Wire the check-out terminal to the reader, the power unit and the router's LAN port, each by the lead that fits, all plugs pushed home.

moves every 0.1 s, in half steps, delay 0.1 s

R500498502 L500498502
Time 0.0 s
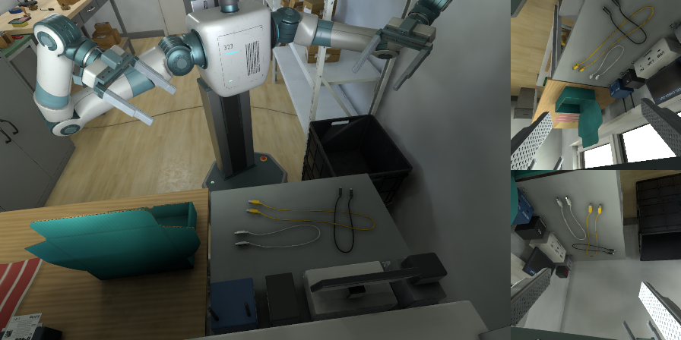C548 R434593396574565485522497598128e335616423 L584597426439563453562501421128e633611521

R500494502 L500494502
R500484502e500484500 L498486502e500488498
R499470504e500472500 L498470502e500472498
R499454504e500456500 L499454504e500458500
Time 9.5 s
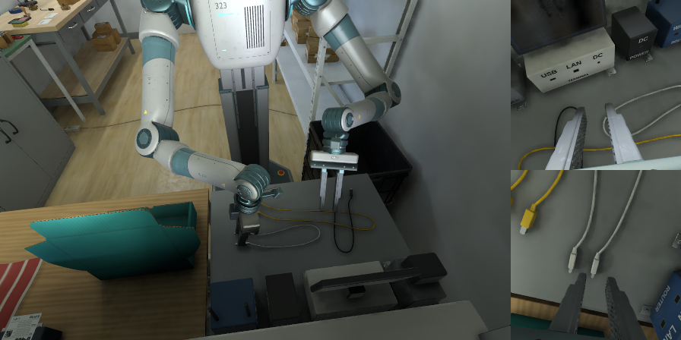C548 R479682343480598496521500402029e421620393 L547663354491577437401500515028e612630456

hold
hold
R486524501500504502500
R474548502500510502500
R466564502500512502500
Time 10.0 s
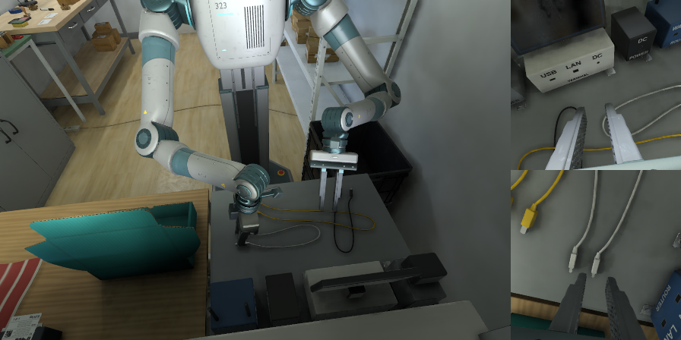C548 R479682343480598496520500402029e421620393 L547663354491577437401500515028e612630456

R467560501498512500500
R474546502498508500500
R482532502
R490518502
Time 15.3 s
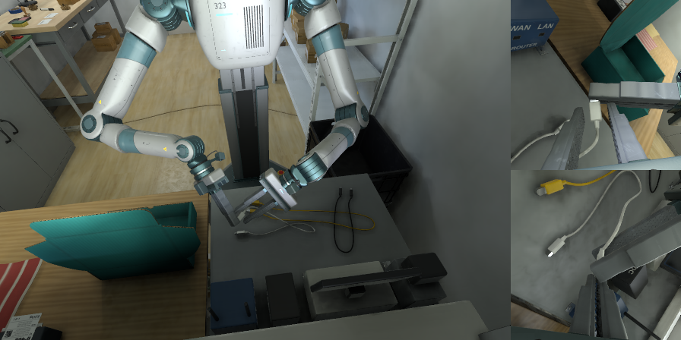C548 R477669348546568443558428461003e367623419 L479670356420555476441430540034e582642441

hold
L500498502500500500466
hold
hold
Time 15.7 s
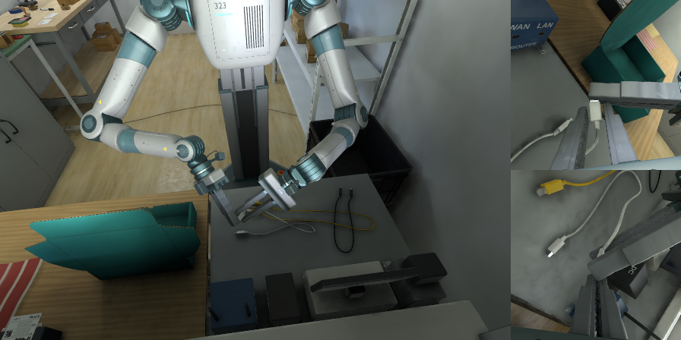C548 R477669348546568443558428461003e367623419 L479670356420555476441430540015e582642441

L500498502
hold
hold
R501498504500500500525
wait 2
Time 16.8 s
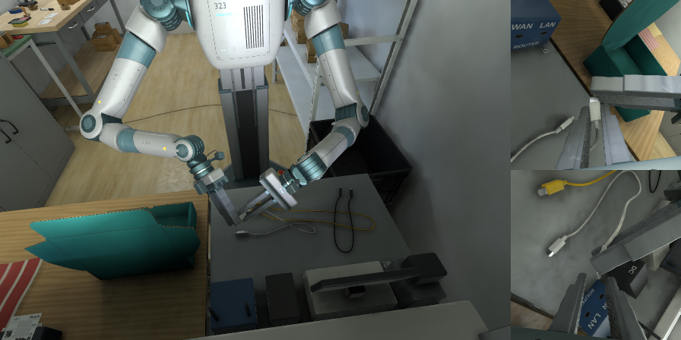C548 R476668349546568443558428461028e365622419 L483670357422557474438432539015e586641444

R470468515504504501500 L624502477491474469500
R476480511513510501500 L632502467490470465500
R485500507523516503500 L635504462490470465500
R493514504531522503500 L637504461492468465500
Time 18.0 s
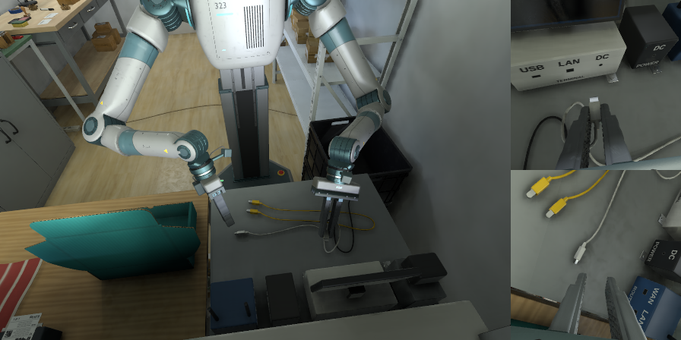C548 R471672352527591468540459418028e377621408 L551680339488578439401486501015e604635452

R504522507536526504500 L595534456492478475500
R506522507536526504500 L559530452
R504520507534526505500 L528522459498494492500
R506518507534526505500 L509512475
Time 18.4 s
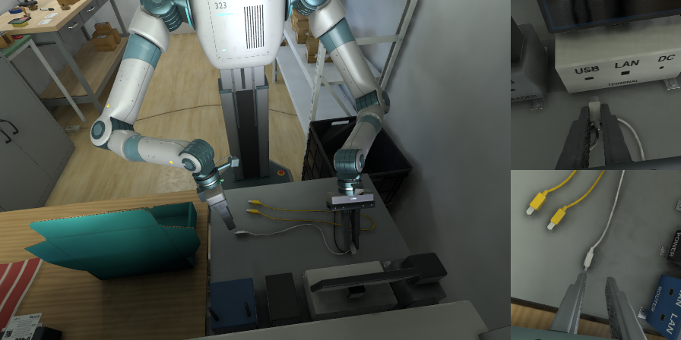C548 R472676353521596482528476407028e383621405 L566685333505577436400499490015e602635451

R504516507532524505500
R504514507528520504500
R503510505519514502500
hold
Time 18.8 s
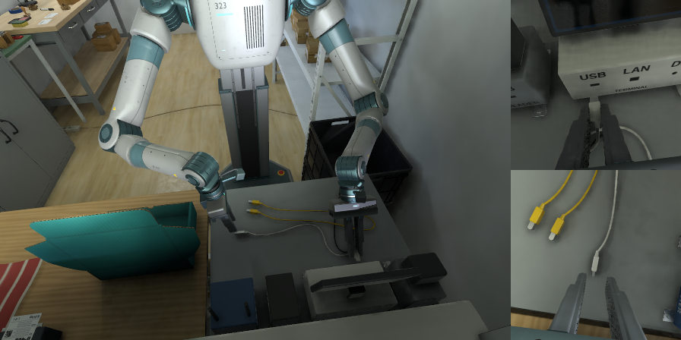C548 R473680353518598498515496401028e390621401 L567687329507576436401500490015e600635449

hold
hold
hold
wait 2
L498496500
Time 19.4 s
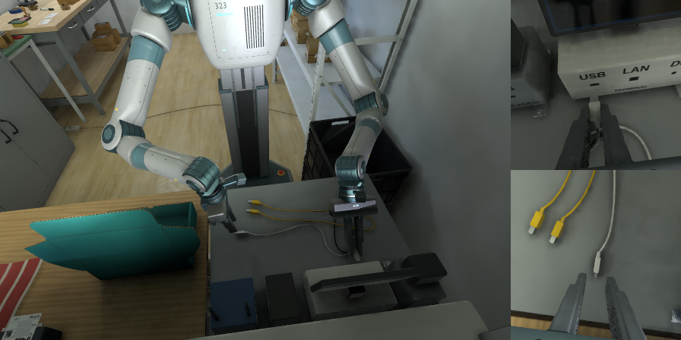C548 R473680354517598502511500401028e392622401 L567687329507576436401500490015e600635449

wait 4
L500498498
L499498494
L498496490
L497496488
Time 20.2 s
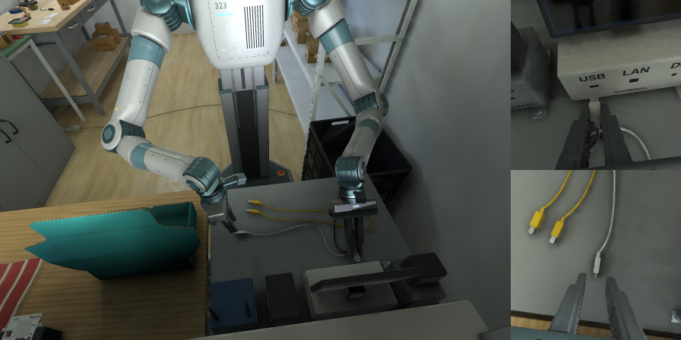C548 R473680354517598502511500401028e392622401 L567687328507576436401500490015e600635448

L497496488
L497498488
L498498490
L500498490
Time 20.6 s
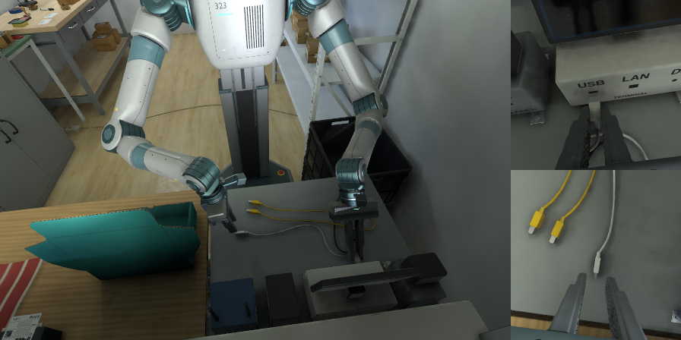C548 R473680354517598502511500401028e392622401 L566687326507576436401500490015e599635446

L502498489
L502496489
L500496490
L500498492
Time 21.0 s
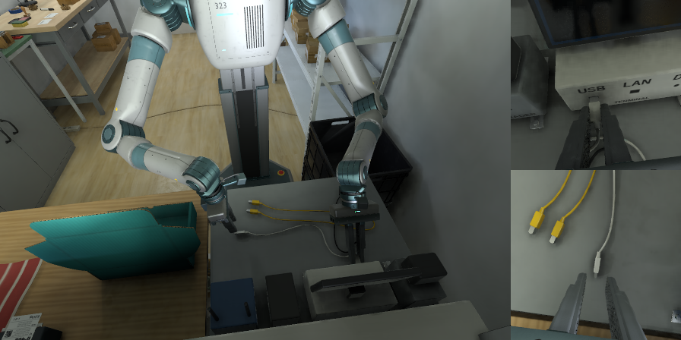C548 R473680354517598502511500401028e392622401 L567687324507576436401500490015e598635445

L502498489
L501498487
L501498485
L501498485
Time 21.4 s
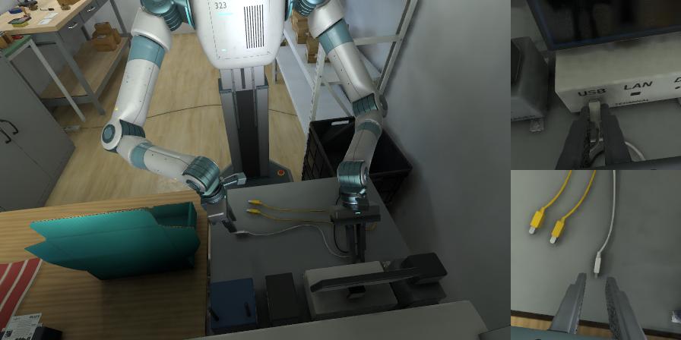C548 R473680354517598502511500401028e392622401 L567687323507577436401500490015e598634444

L500498484
L501498485
L501498485
L502498483
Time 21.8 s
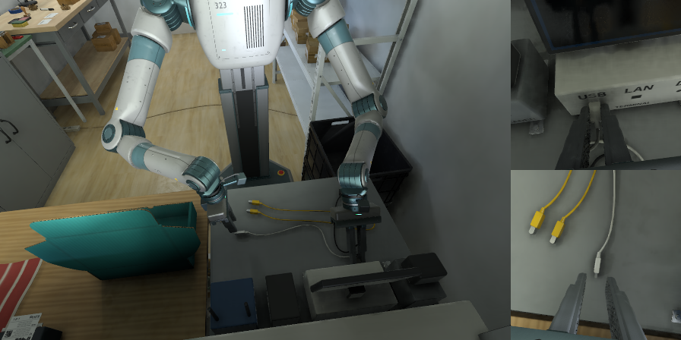C548 R473680354517598502511500401028e392622401 L567687322507577437401500490015e597634442

L502498481
L500500500498500500500
L500498500
hold
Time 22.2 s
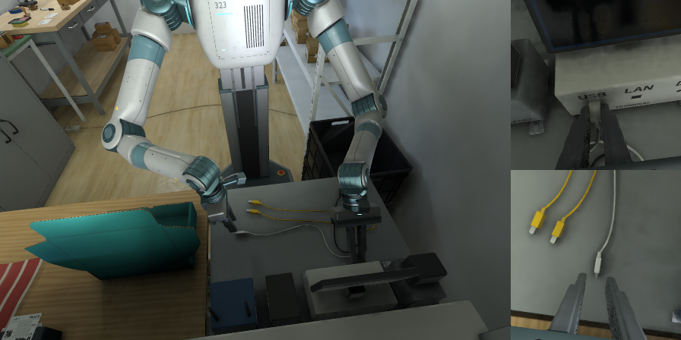C548 R473681354517598502511500401028e392622401 L567687322507577436401500489015e597634443

hold
L498498498
hold
L498498498498500500500
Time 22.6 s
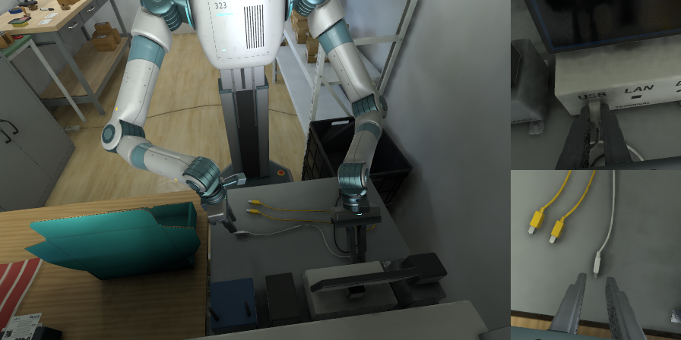C548 R473680354517598502511500401028e392622401 L567687322507577436401500489015e597634443

L496498501
L497498505
hold
hold
L497498505500502500514
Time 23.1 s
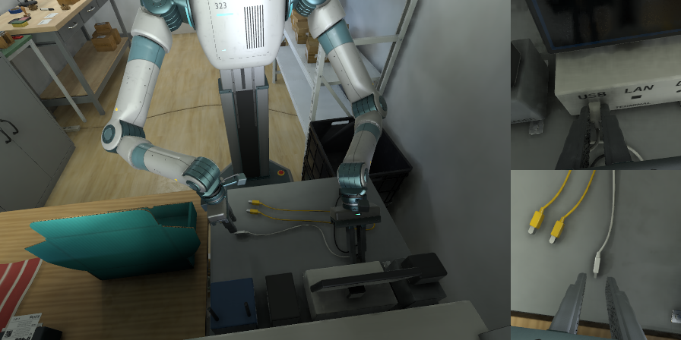C548 R473680353517598502511500401028e392622401 L567687322507576436401500489015e597635443

L497498505500502500513
L499496504
R498518500 L498488509
R496546501 L498476517
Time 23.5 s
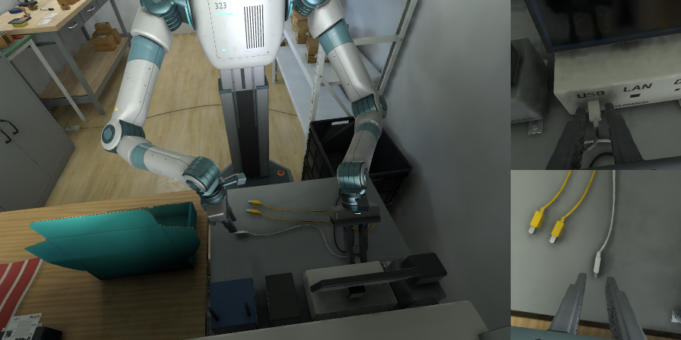C548 R473680354517598502511500401028e392622401 L567687322506576436400500490028e597635444

R494566501 L496458530
R494568501 L497442540
R494556501 L496434546
R496540501 L495436544
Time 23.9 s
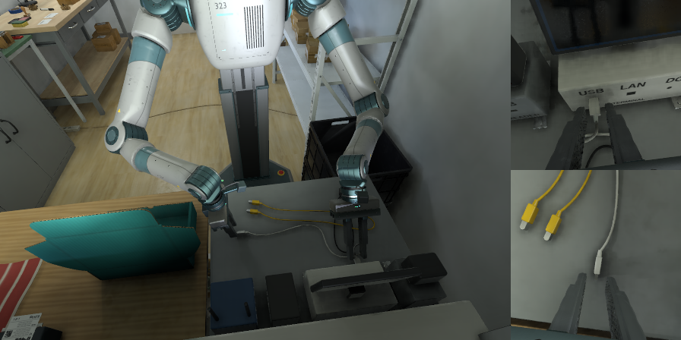C548 R473690354517598502512500401028e393625403 L566681326506576436400500490028e600634446

R496524501 L497454533
R498512500 L498474519
hold
hold
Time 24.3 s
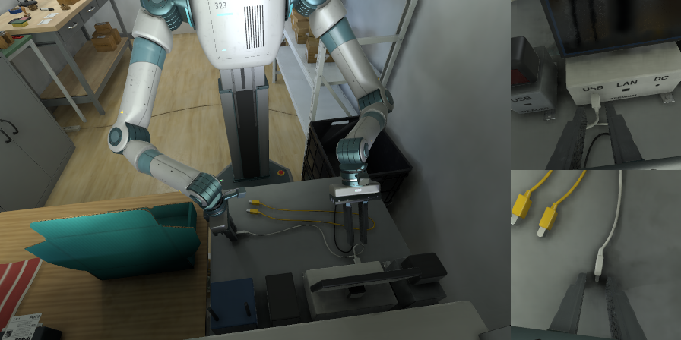C548 R472695353517598502511500401028e393626404 L566673332506576435400500490028e604633449

hold
R498498502500500500472
hold
hold
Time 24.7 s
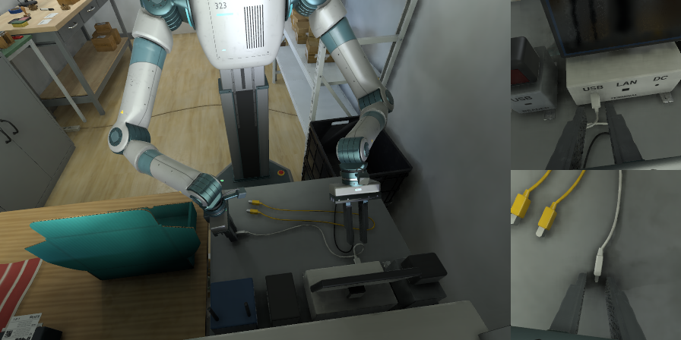C548 R472696353517598502511500401014e393626404 L566672332506576436400500490028e604633449

hold
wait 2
R502468502498498498500 L484494512502506508500
R506440501495496497500 L468492521503514516500
R522422499489488494500 L454488533506522525500
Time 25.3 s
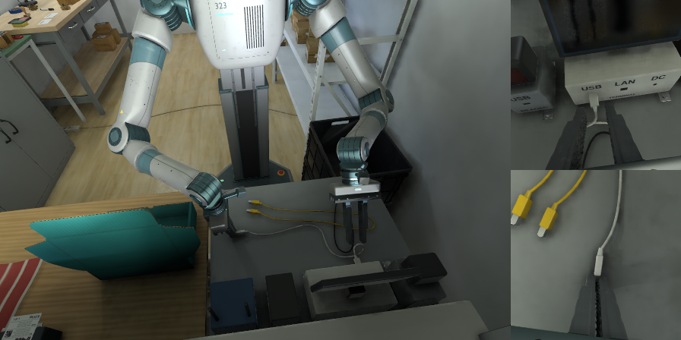C548 R472691353518598501512499401003e392625404 L564672334502577436400496493028e605632450

R539428502483478489500 L445486539507526531500
R553442500479472486500 L440482542508530535500
R559454499474468483500 L438482544510530535506
R559460499473468481500 L436482545510532535500
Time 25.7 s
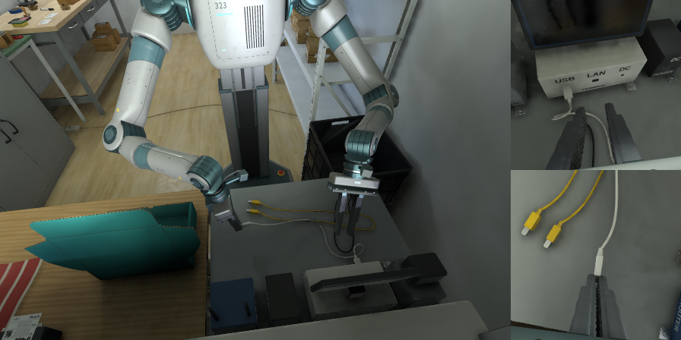C548 R480681353525597493526486404003e391623402 L554670340477578442403478508034e610630453

R560464501471468482500 L436482545510532537500
R560464501471468482500 L437480547508532537500
R562466503471468482500 L437480547508532537500
R562470501473468481500 L437480549508532537500
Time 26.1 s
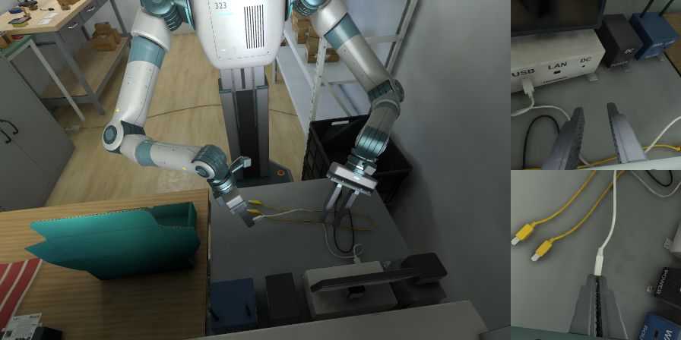C548 R489676353535592484539470413003e391624403 L545667347455574451411460522034e614628455

R560476501473468481500 L437480549510532537500
R560482501473468481500 L441478548510530535500
R560486503471468482500 L443478546507530533500
R560488503471470482500 L449480540507526529500
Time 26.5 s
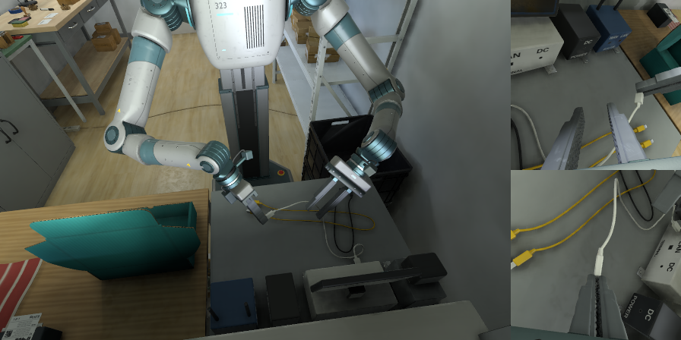C548 R501672352550584477552450430003e391625404 L533664356430563467429439535034e614628456

R561490505471470482500 L458482534506522525500
R558488503474470483500 L474486522504514518500
R556490504474470483500 L487492513
R548490504476474485500
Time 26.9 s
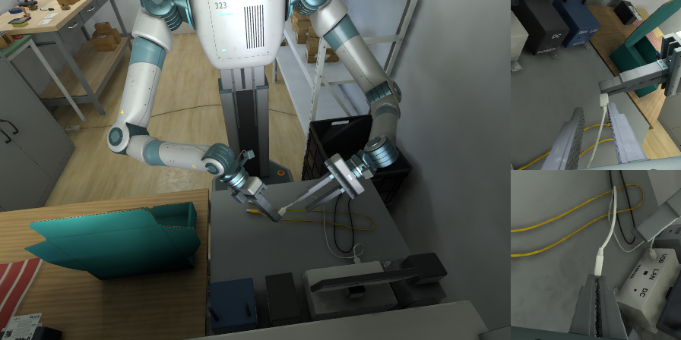C548 R512670353562574474557435449003e393627405 L528662360420555476440431540034e612630456

R538492504481478488500
R523492503488486492500
hold
hold
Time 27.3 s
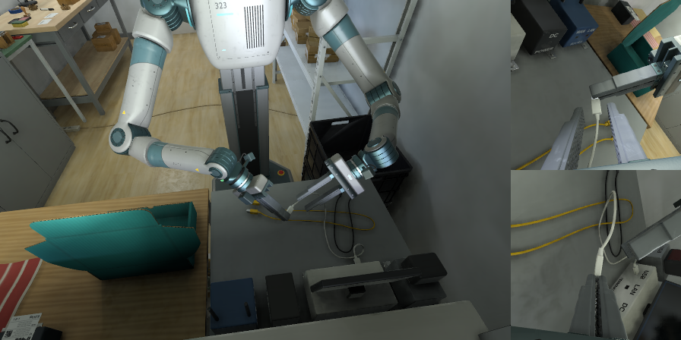C548 R517670353568569475558428461003e393627405 L528662360420555476441430540034e612630456

R498498502500500498500
R498498502
hold
hold
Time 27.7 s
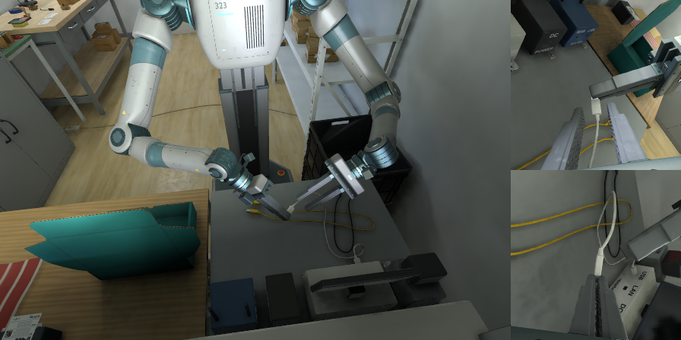C548 R517670353569568475557428461003e393628405 L528662360420555476440430540034e612630456

L480514500
L461530498498502500500
L451538499
L453534500498502500500
L466526502498502500500
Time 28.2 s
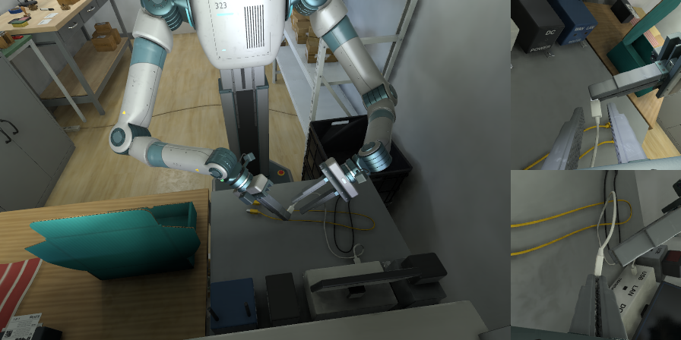C548 R517670353569568475557428461003e393628406 L523666360419554477441430541034e608633455

L474518502
L486510501
hold
hold
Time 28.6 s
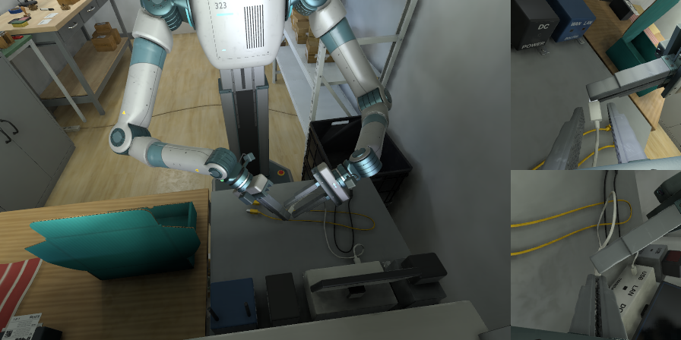C548 R517670353569568475557428461003e393628406 L518670360419554477442431542034e605635454

hold
L498498500500500498466
hold
hold
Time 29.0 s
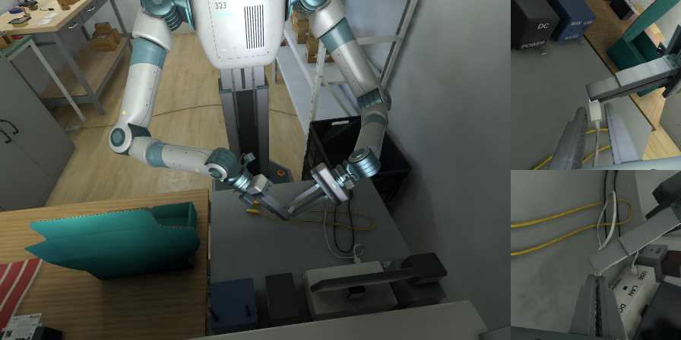C548 R517670353569568475557428461004e393628406 L518670360419554477441431542016e605635454

L498496502
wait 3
R500500502500500500525
hold
hold
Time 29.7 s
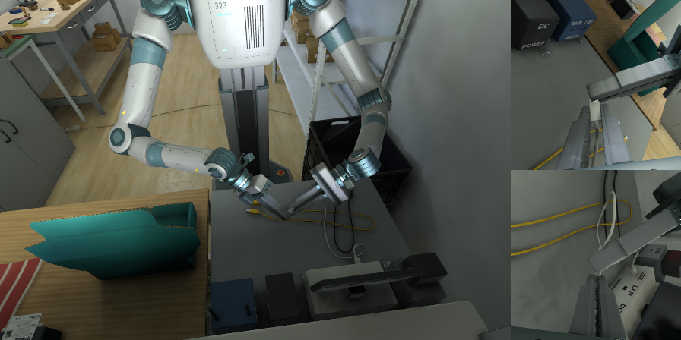C548 R517669353569568475557428461008e393628406 L518670360420555477441431542015e605635454

R498498502
R496496501 L503500503
R488490501 L526500508499496496500
R480482500 L556502512497490488500
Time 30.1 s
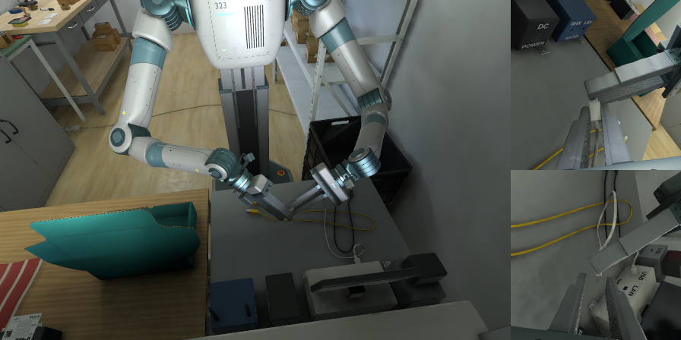C548 R517670353569568475557428461028e393628406 L518670360419555477441431542015e605635454

R469474501 L586502501496482480500
R464468502 L607504484494474473500
R466470502 L618504470493470467500
R471478500 L623502462492468465500
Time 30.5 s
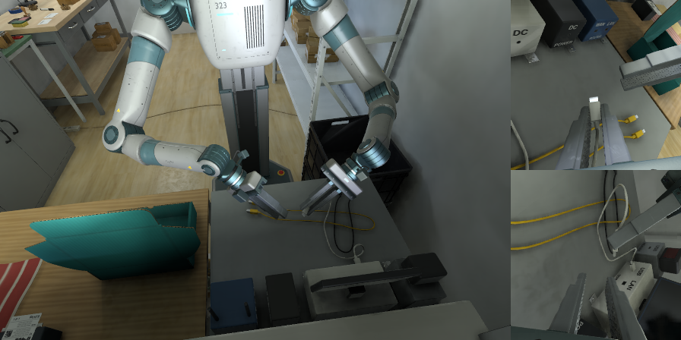C548 R511665353569568475557428461028e387625405 L536671358432564465427442535015e614630460

R484486500 L622502461490468465500
L624504460490468465500
L625512462492468463500
R498498502 L625520462492468463500
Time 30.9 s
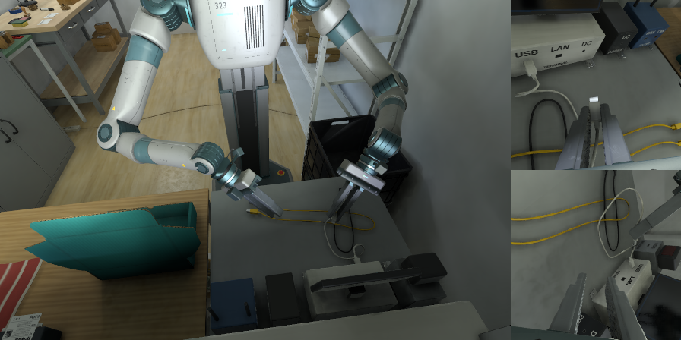C548 R509663353569568475557428461028e386623405 L557672351454574451411460523015e620625463

L625530462492468463500
L625536462492468465500
L625538464492468463500
L625538464492468463500
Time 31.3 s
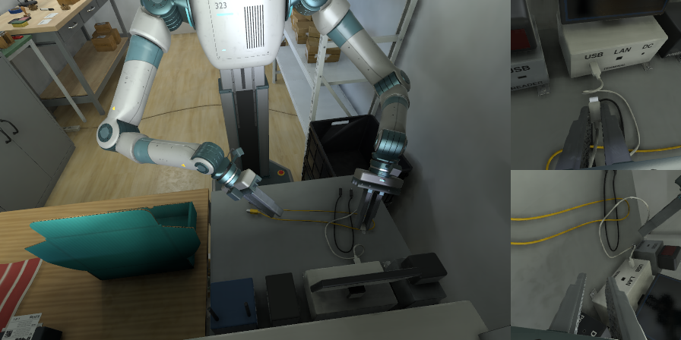C548 R509663353569568475557428461028e386623405 L579678344480578441402481507015e621625464

L616538460492470465500
L603536457492472471500
L574532453493480479500
L541526454
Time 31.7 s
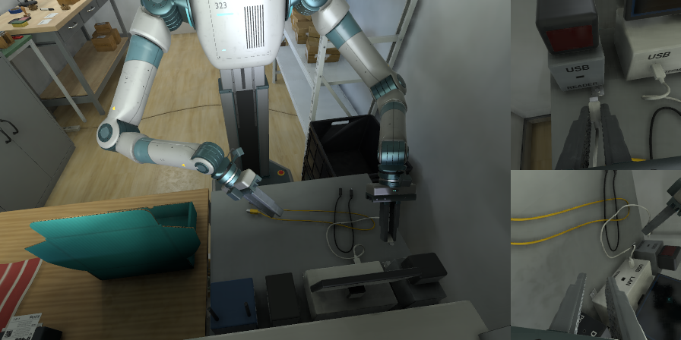C548 R509663353569568475557428461028e386623405 L596684338502578437400497493015e618627463

L517516467
L502508483500498498500
hold
hold
